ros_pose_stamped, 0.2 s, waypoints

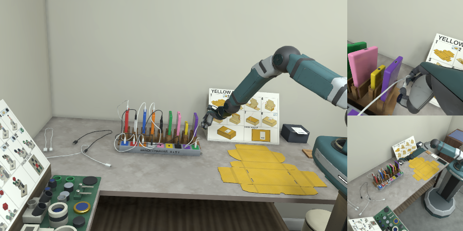R 405 -632 109, 42 -6 -91, -3 -100 5, 2, tips 19 35 108, 19 59 108, 7 45 63. Base. Camera 695 742 707, -9 -93 -37, -99 6 10
pose: {position: {x: 0.4046, y: -0.6320, z: 0.1087}, orientation: {x: 0.976, y: -0.011, z: 0.216, w: 0.027}}
gripper: {position: 0.0015}
thumb: {thumb_x: 0.0188, thumb_y: 0.0355, thumb_z: 0.1075}
index: {index_x: 0.0189, index_y: 0.0588, index_z: 0.1083}
middle: {middle_x: 0.0067, middle_y: 0.0452, middle_z: 0.0626}
base: {forward: 0.0000, left: 0.0000, turn_left: 0.000}

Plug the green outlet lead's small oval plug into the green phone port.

pose: {position: {x: 0.4051, y: -0.6026, z: 0.1386}, orientation: {x: 0.975, y: -0.007, z: 0.221, w: 0.024}}
gripper: {position: 0.0000}
thumb: {thumb_x: 0.0198, thumb_y: 0.0505, thumb_z: 0.0990}
index: {index_x: 0.0211, index_y: 0.0448, index_z: 0.0998}
middle: {middle_x: 0.0067, middle_y: 0.0451, middle_z: 0.0620}
